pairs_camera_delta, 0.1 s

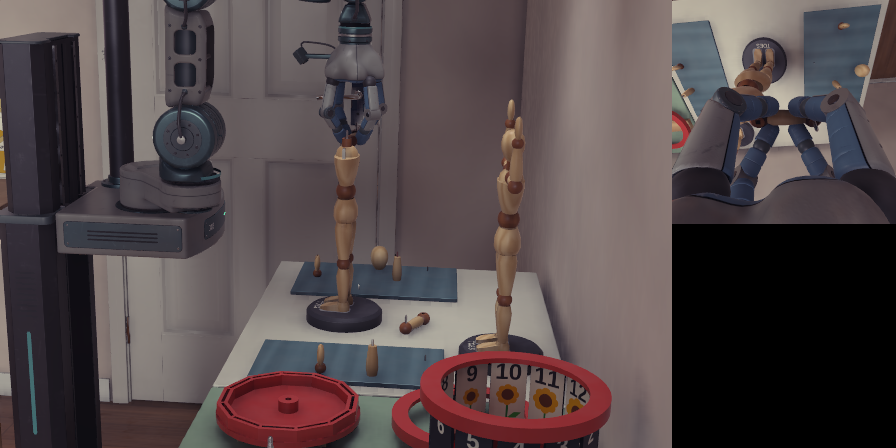R 31 -160 1802, -2 97 26, 83 -13 55, 22, tips 0 -21 157, 20 0 157, 0 21 157, -21 0 157. Base. Camera 631, 1 -97 -25

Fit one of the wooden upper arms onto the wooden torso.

position x=+0 y=+6 z=+1 grip=-15 thumb thumb_x=+0 thumb_y=+8 thumb_z=-3 index index_x=-13 index_y=+2 index_z=-6 middle middle_x=+2 middle_y=-13 middle_z=-6 ring ring_x=+14 ring_y=+2 ring_z=-6 | base forward=+0 left=+0 turn_left=+0.0
